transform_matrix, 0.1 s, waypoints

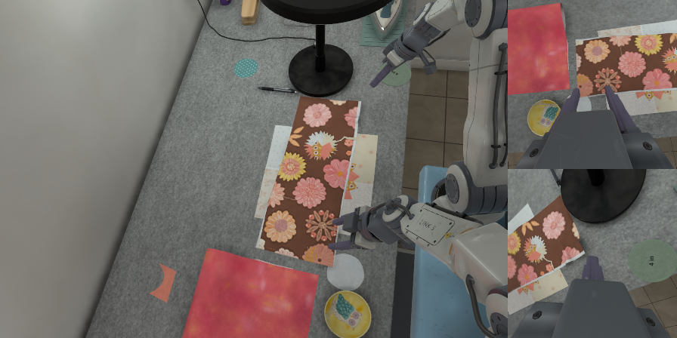R 493 -561 81, 40 7 -91, -53 -79 -30, 0. L 543 -69 135, 48 -2 -88, -3 -100 1, 49. Camera 544 154 984, 24 -38 -89, -96 -23 -17
right matrix: 0.742 -0.534 0.405 0.493 -0.609 -0.790 0.074 -0.561 0.280 -0.301 -0.911 0.081; gripper: 0.000
left matrix: 0.878 -0.032 0.478 0.543 -0.025 -0.999 -0.021 -0.069 0.478 0.006 -0.878 0.135; gripper: 0.049

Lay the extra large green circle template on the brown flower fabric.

right matrix: 0.554 -0.719 0.420 0.473 -0.817 -0.568 0.105 -0.607 0.163 -0.401 -0.901 0.081
left matrix: 0.878 -0.030 0.478 0.543 -0.023 -1.000 -0.020 -0.052 0.479 0.006 -0.878 0.153
